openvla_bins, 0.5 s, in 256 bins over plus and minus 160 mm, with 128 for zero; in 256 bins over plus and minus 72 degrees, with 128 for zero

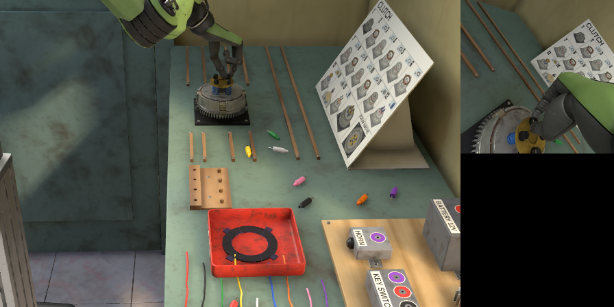R -6 -205 1677, 7 93 36, 94 -19 30, 0, tips 11 36 123, 17 55 125, 6 44 68, -10 41 60. Base. Camera 814, 3 -85 -53

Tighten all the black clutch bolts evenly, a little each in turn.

128 128 128 135 154 146 0 130 124 130 128 131 130 128 128 125 128 129 126 128 128 128
